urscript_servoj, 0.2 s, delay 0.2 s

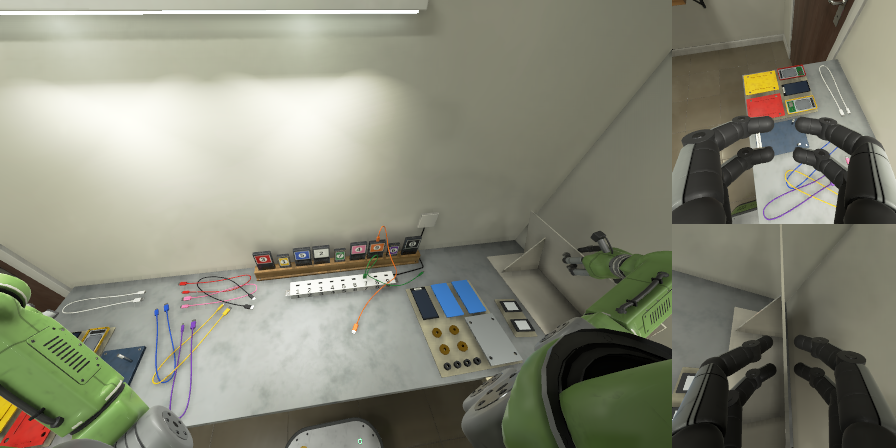R joints 71 26 53 22 52 -76 28, 420 -819 245, 63 -39 -68, -4 -88 47, 23, tips 19 -19 146, 18 19 146, -18 19 146, -18 -17 146. L joints 45 -18 74 83 115 128 -116, 357 589 329, 16 62 -76, 97 -26 0, 20, tips 18 18 131, 18 -18 130, -18 -18 130, -18 18 130. Torso joints 802. Base. Camera 114 -14 803, 71 -11 -69, -15 -99 0
servoj([1.2377, 0.4609, 0.9289, 0.3760, 0.9144, -1.3272, 0.4921]) # right
rq_move(209) # right
set_thumb([0.019, -0.019, 0.146]) # right
set_index([0.018, 0.019, 0.146]) # right
set_middle([-0.018, 0.019, 0.146]) # right
set_ring([-0.018, -0.017, 0.146]) # right
servoj([0.7907, -0.3198, 1.2939, 1.4544, 2.0056, 2.2370, -2.0313]) # left
rq_move(215) # left
set_thumb([0.018, 0.018, 0.131]) # left
set_index([0.018, -0.018, 0.130]) # left
set_middle([-0.018, -0.018, 0.130]) # left
set_ring([-0.018, 0.018, 0.130]) # left
set_torso([0.802])
set_base([0.000, 0.000, 0.0000])

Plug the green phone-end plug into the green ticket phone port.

servoj([1.2361, 0.4527, 0.9457, 0.3791, 0.9146, -1.3376, 0.5037]) # right
rq_move(198) # right
set_thumb([0.019, -0.022, 0.147]) # right
set_index([0.018, 0.023, 0.146]) # right
set_middle([-0.018, 0.023, 0.146]) # right
set_ring([-0.018, -0.022, 0.147]) # right
set_index([0.018, -0.018, 0.131]) # left
set_middle([-0.018, -0.018, 0.131]) # left
set_ring([-0.018, 0.018, 0.131]) # left
